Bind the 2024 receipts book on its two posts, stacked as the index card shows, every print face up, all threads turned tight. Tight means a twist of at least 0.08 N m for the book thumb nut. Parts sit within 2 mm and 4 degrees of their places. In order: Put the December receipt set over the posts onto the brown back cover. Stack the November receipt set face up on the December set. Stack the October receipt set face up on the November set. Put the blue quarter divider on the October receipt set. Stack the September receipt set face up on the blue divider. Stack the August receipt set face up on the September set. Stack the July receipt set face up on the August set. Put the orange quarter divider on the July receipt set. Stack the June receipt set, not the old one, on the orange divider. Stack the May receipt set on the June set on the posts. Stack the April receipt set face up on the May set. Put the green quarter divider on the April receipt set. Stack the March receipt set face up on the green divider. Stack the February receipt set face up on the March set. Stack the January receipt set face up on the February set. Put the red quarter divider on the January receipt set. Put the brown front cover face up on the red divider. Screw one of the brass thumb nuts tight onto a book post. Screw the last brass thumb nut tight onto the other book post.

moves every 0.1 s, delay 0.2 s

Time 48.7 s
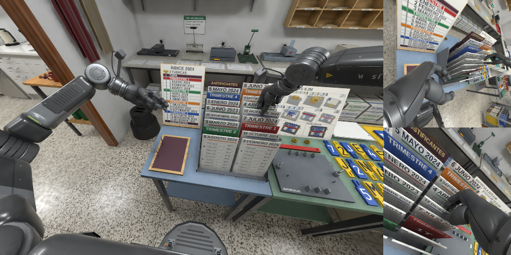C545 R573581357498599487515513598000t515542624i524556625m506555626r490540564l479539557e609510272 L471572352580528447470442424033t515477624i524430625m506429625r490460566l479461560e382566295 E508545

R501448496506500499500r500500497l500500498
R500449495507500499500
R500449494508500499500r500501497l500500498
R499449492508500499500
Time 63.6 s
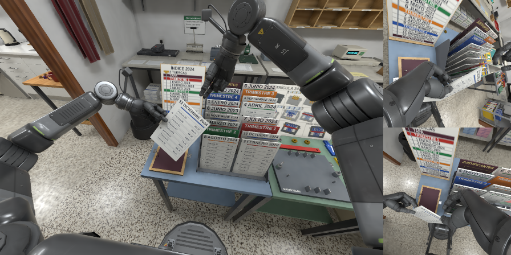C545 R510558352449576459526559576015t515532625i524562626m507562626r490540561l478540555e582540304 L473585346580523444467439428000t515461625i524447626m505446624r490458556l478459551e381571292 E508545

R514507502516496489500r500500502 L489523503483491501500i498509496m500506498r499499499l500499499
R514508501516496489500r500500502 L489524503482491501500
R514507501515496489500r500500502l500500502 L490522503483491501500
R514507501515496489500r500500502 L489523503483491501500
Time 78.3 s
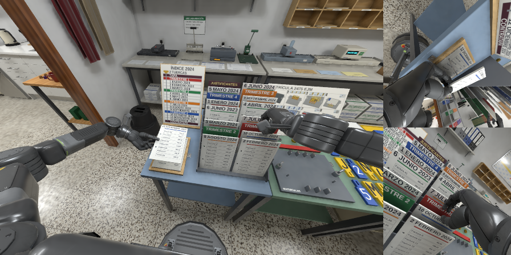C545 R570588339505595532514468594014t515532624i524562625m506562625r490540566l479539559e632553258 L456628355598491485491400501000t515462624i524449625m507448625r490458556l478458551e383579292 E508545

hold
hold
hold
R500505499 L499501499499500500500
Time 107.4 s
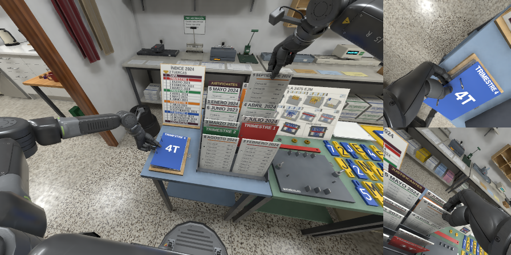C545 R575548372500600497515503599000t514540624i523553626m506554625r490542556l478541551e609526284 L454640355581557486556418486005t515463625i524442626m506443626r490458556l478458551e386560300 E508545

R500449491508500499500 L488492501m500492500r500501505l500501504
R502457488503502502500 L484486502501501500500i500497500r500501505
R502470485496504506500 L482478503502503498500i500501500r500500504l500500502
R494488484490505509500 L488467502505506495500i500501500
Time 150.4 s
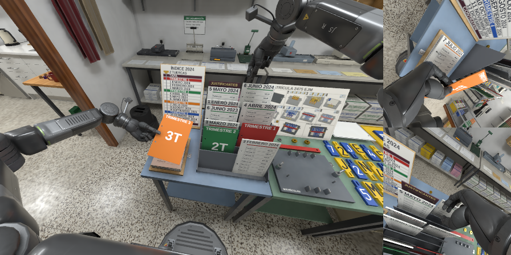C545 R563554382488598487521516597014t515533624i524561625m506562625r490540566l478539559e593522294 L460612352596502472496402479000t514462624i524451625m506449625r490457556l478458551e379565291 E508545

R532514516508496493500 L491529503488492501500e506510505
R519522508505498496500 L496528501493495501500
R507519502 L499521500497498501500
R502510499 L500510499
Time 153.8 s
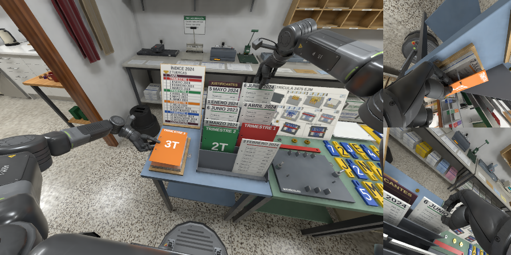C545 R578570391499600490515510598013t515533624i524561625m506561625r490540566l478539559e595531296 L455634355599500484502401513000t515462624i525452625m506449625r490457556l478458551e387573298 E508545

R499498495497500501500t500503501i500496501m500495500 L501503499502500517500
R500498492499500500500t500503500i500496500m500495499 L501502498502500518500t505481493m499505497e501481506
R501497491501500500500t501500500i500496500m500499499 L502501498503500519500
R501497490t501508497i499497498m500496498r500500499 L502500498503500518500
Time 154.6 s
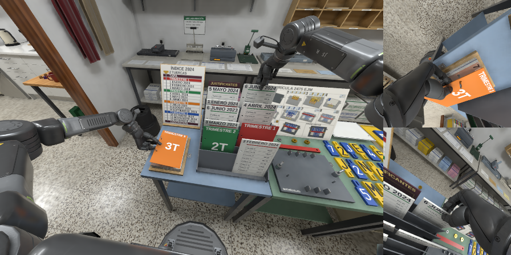C545 R578570387498599486515514598000t515538624i524553625m507553625r490540565l478539559e596530295 L455637355590541485543410507000t515463624i524452625m505449624r490457556l478458551e387562301 E508545

Rl501500498 L502501498501501509500
R501499499r500500497l500500498
hold
Rr500501497l500500498 Li496511496
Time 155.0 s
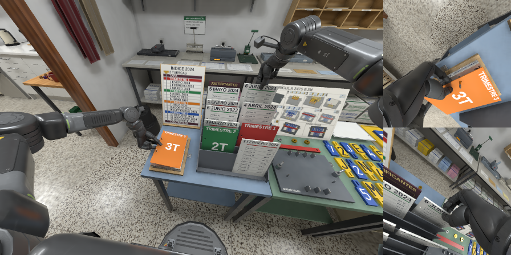C545 R578569387498599486515514598000t515539624i524553625m506553625r490540561l479540556e597530294 L455638355582556486557418504000t515463624i525450626m505449625r490457556l478458551e389558303 E508545

hold
Rr500501498l500501498
hold
R501491499501500500500 Lt503490497i497505498m500503499
R501478499502500500500r500501499l500501499 L501500499t499500500i499500500m500499500
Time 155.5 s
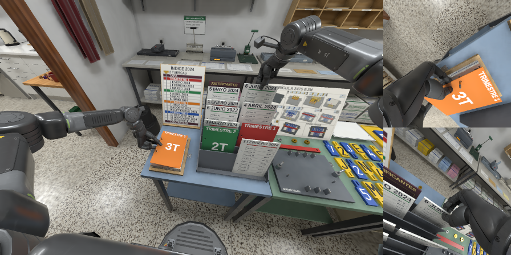C545 R578569387498599486515514598000t515539624i524553625m506553625r490541558l478541552e597530294 L455638355581557486558419504000t515463624i526450626m505448625r490457556l478458551e389558303 E508545

R500462498503500500500 L500500499t500501500i500499500
R500451498504500499500 Lt500502500i501499501m500498500
R500446497505500499500r499501499 L499499498t501502500i500498501m500498500
R499446495506500499500 L498498499t501502500i500498500m500497500
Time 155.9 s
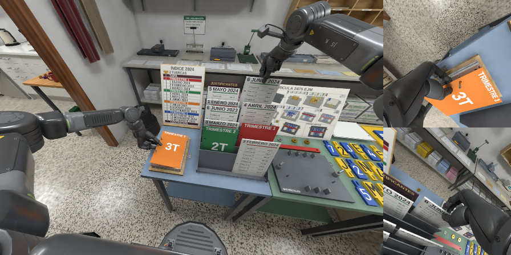C545 R578559387498599489515511598000t515539624i524553625m506553625r490542557l478542551e596527294 L455638355581557486558419504002t514465625i525449626m505447625r490457556l478458551e389558303 E508545

R499447493507500499500 L496497499t501508499i499495498m500490500r500502504l501502502
R500448492508500499500 L494497500t501512499i500485500m500483499l500501503
R500449491508500499500 L492496500t500512500i499485500m501481500r500502507l501502505
R500448491509500499500 L489495501t500506500i499487500l500501504
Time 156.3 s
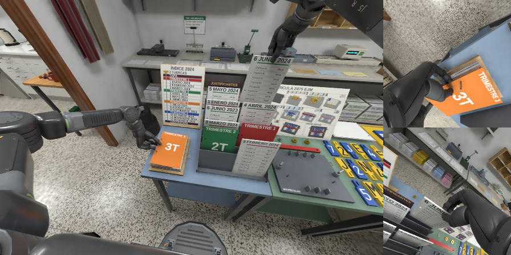C545 R577538386500600498515502599000t515539624i524553625m506553625r490543556l478542551e593518291 L454637355581557486558419504012t515470624i525445625m505441625r490458558l478459552e389558303 E508545

R500453490506501500500 L485490501t500501500i500489500m501497500
R502462487501502503500 L482481502502501499500t500499500i500496500m500503500r500500502l500500502
R500476483494504507500 L485472502505504496500r500500502
R494493481489505510500 L492465501508508494500l501500502e486489485
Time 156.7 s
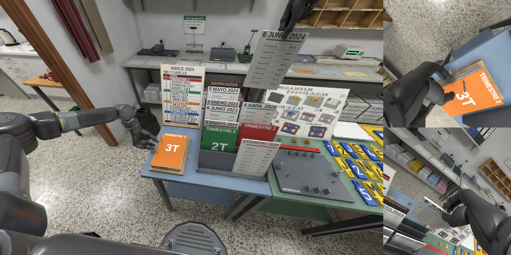C545 R577519383500600508516492598000t515539624i524553625m506553625r490543556l478542551e591510288 L449635356581557486558419504035t515478624i524429625m506426625r490459563l478460557e387557301 E508545

R481510480487505511500e493498502 L499461500510511492500r500500502e488489487
R468522481488505510500 L503459499512513491500
R461527481489505508500 L506461499512513490500i500501500
R457530481490504508500 L510465498512513490500
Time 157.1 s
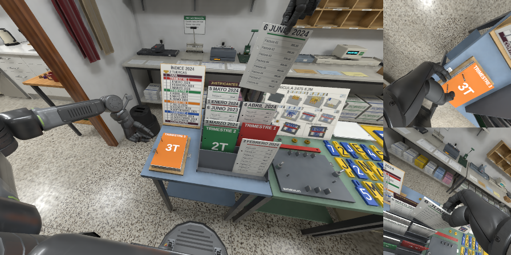C545 R572518376487599494522509597000t515539624i524553625m506553625r490543556l478542551e586507288 L446620357584552483550414488034t515477624i524429626m506429625r490459566l479460559e382553295 E508545

R456529481490504508500 L513468498512512491500
R456529481490504509500 L516470497512512491500
R457529482490504509500 L517472497512512490500
R457529482490503509500 L518473497512513490500
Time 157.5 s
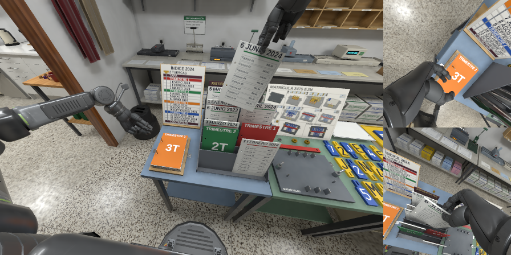C545 R553530368476595481527525593000t515539624i524553625m506553625r490543556l478542551e590510288 L450607356586544476535413465033t515477624i524429626m506429625r490459566l479460559e378552291 E508545

R457530481489503508500t501520492i498492497 L518472497512513490500
R456529481490504508500 L518472496512513491500
R456529481490504508500 L517473496512512491500
R456529481490504509500e493511509 L518472497512512490500e502497503
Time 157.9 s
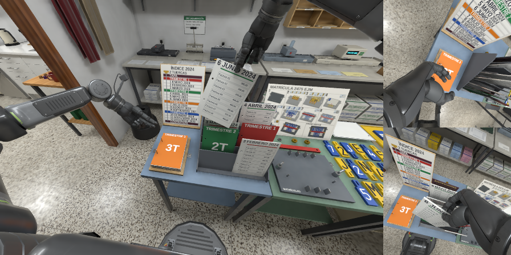C545 R535542360464588470527541587000t515539624i524553625m506552625r490543556l478542551e590514291 L457595355587537467515417446033t515477624i524429626m506429625r490459566l479460559e377552290 E508545

R458529482490504509500 L518472497512512490500
R459529482490504508500 L519472497512512490500
R464525484492503507500 L519473497511512491500
R471519487493502506500 L518473497511512491500
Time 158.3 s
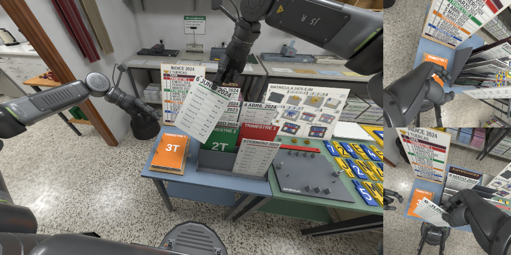C545 R519552354453580462527554580000t515539624i524553625m506552625r490543556l478542551e587519295 L463586354585532459496425434033t515477624i524429626m506429625r490459566l479460559e378551290 E508545

R482512491496502504500 L515476497510510492500
R493505495498501502500 L513481497508508494500
L509487497505505496500
hold
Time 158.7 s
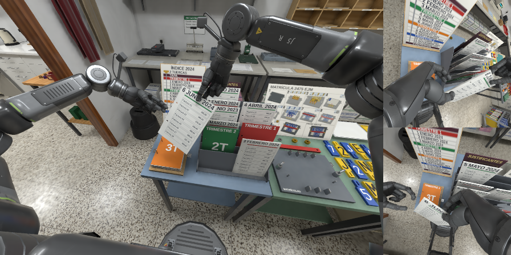C545 R505561349446572456525564573000t515539624i524553625m506552625r490543556l478542551e584524298 L470575353581529449475439425033t515477624i524429626m506429625r490459566l479460559e380552293 E508545

R501498498
hold
hold
R501499499
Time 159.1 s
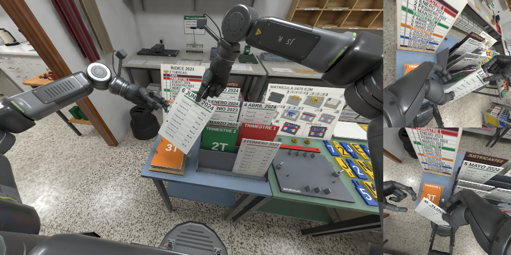C545 R505561348446571456525564573000t515539624i524553625m506552625r490543556l478542551e584524299 L471572353580529447471442424033t515477624i524429626m506429625r490459566l479460559e380552294 E508545

R501499499500500501500
hold
hold
L508503496500501498500t500498500i500503500m500502500
L514506494500502497500t500495500i500506500m500504500
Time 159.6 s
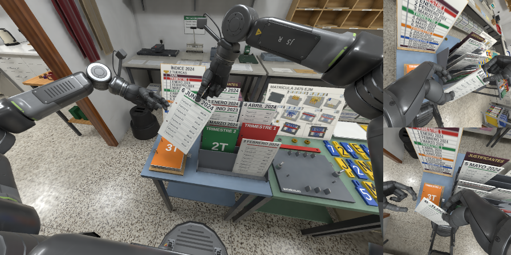C545 R505561349445571456525564573000t515539624i524553625m506552625r490543556l478542551e584524299 L471572353580529448471442424033t515477624i524429626m506429625r490459566l479460559e380552294 E508545

L517508492499503497500
L516505492499502497500t500496500i500506500m500504500
Rt500521491i498493497 L514504492t500496500i500506500m500504500
L511502493t500496500i500506500m500504500
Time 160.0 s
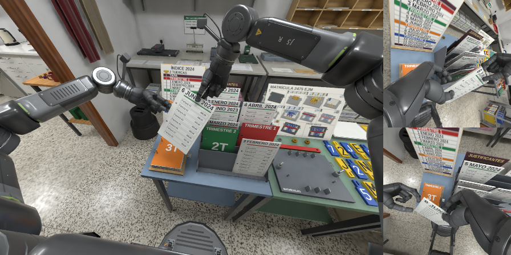C545 R505561349445571456525564573000t515539624i524553625m506552625r490543556l478542551e584524299 L476574351580526445467443425025t515473624i524434626m506432625r490459566l479460559e382554295 E508545

L507501494t500496500i499506499m500504500
L504500496t500496500i499506499m500504500
Lt500496500i500505500m500504500
Lt500496500i500504500m500504500
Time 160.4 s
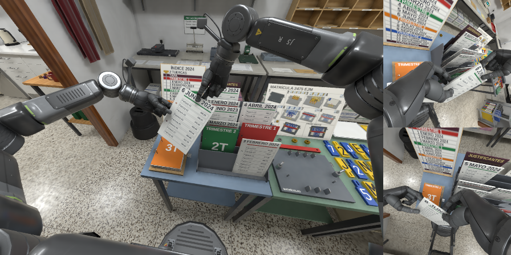C545 R505561349445571456525564573000t514539624i524553625m506552625r490543556l478542551e584524299 L480576349580524445466443426015t515469624i524442625m506437625r490459566l479460559e382555296 E508545

L501499499t500496500i500504500m500504500
Lt500496500i500504500m500504500
Li499500500m500504500
R501499498t500511496i499496499m500495498 L501499498t500501500i500499500m500504501
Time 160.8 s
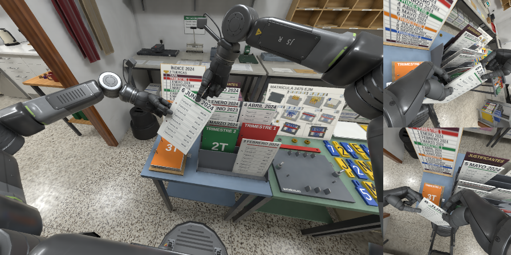C545 R505561349445571456525564573000t514539624i524553625m506552625r490543556l478542551e584524299 L480576348580524445466443426006t515465624i524446625m506441625r490459566l479460559e382555296 E508545

R501500498t501500500i500500501m500499500 L500500498m500504500
R500500498t500499500i500501500m500501500 L499501497t500496499i500503499m500500499
R500500498t500499500i500502500m500502500 L498502497t501488497i499507498m500502498r500500498l500500499
R502498499t500499499i500503499m500502499 L497504495t501482494i498509497m500505496r500500497l500500497
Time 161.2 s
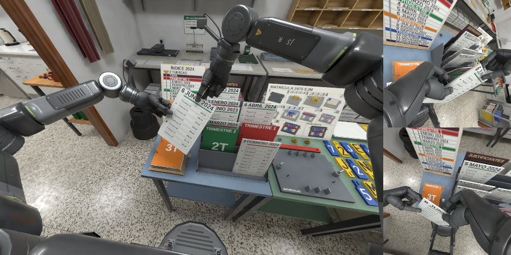C545 R505561348445571456525564573000t515538624i524554626m506553625r490543556l478542551e584524299 L480576348580524445466443426003t515465625i524446626m506447626r490459566l479460559e382555296 E508545

R505494501t500498499i500504499m500502499 L496506494t502482494i498509497m499508496
R509489505501500499500t500495500i500505500m500507500r500500503l501498502 L493510493499500500500i497509496m499509496r500500497l501500498e495500494
R514485510503499498500t500497500m500506500r500499504l500499503 L489515492498499501500m499508497r500500497l501499498
R517486514506498496500i500503501r500498507l501498505 L486519493494496501500m500506497l501499498
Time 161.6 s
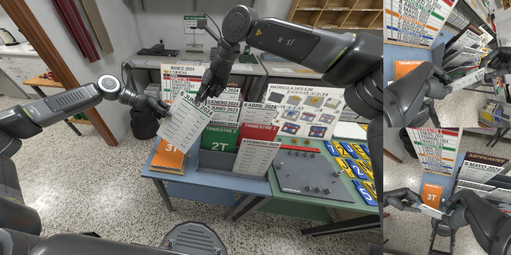C545 R505561349445571456525564573006t514536624i524556625m506556625r490543556l478542551e584524299 L478579347580524445466443426000t515462624i524448626m506446624r490459564l479460557e381556294 E508545

R517490517511497493500t501500500l500499504e497488497 L487522498489493501500r500500497l500500498
R516496519514497490500r500501503 L489523503485492502500l500500498
R517498520516496489500r500500502l500500502 L489523505483492502500i498510496r499500497l500500498
R518498520516496489500r500500502 L489523505483491502500
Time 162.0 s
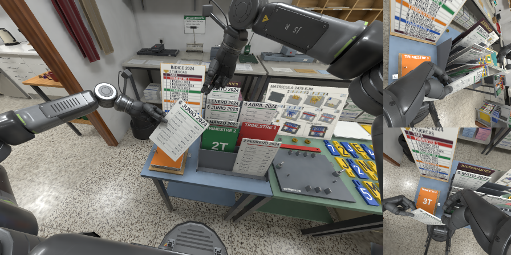C545 R511556355450577460526557578014t515533624i524561625m506562625r490541563l478540556e583521298 L473586345582520447470436429000t515462625i523448625m506447624r491459560l479460554e378556290 E508545

R518497519516496489500l501500502 L489522504483491502500
R517498518515496489500r500500501 L489522503484491503500r500499498l500499499
R517498518516496489500r500499501 L490523503484491502500
R516499519516496489500 L490522504484491502500
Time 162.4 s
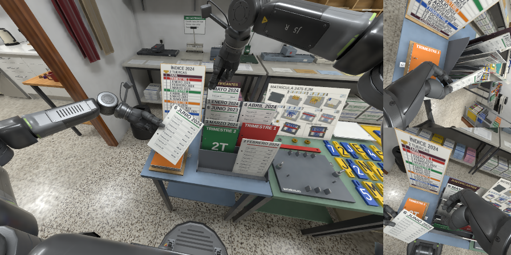C545 R519556364465591476529534590014t515532624i524561625m506562625r490541565l478540558e584518296 L469595348588511454480420443000t515462625i524448625m506447624r490460558l479460552e378558290 E508545

R516498519516496489500 L489523504483491502500
R517499519516497490500 L489522505483492502500m500506498r500498499l500499499
R517499519516497490500 L489522504483491502500
R518499519516496489500 L490521504484491502500
